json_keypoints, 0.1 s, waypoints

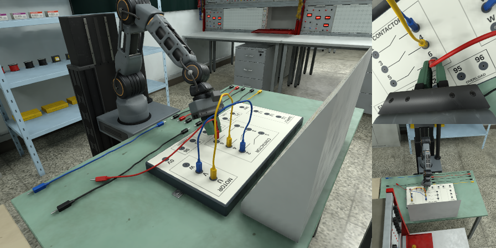R 543 -50 69, 48 -18 -86, -35 -94 0, 12. Base. Camera 906 -589 431, -59 66 -46, 76 64 -5
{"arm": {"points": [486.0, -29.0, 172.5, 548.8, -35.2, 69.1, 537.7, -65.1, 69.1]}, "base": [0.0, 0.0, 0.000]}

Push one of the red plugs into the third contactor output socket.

{"arm": {"points": [486.6, -29.1, 167.8, 546.7, -40.7, 64.1, 539.7, -59.5, 64.1]}}
